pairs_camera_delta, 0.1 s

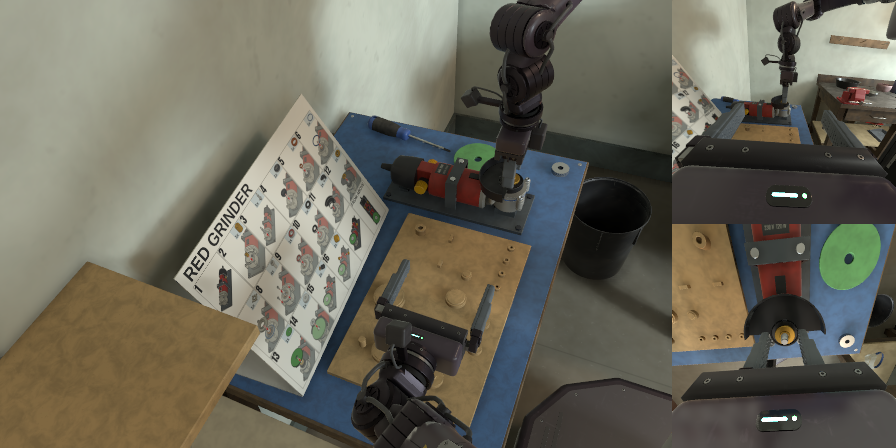R 321 -95 1085, 12 65 75, 43 -71 55, 40. L 150 80 821, 43 -71 55, 89 26 -37, 110. Base. Camera 898, -12 -65 -75

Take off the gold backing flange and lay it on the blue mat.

R: position x=+1 y=+4 z=+5 rotation rx=+0.0 ry=+0.0 rz=+0.1 | L: position x=+0 y=+0 z=+0 | base forward=+0 left=+0 turn_left=+0.0
